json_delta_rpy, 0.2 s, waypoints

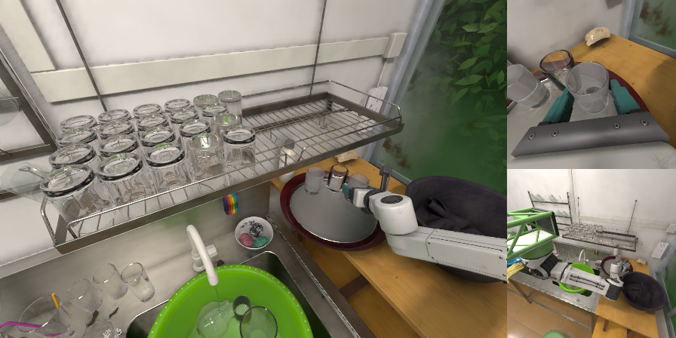R 954 -306 506, 83 -29 -48, -33 -94 0, 69. Base. Head -15 38. Camera 526 172 1014, 76 -21 -62, -26 -97 0

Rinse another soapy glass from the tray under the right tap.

{"arm": {"position": {"x": -0.2, "y": 0.3, "z": 0.3}}, "base": {"forward": 0.0, "left": 0.1, "turn_left": 0.0}}
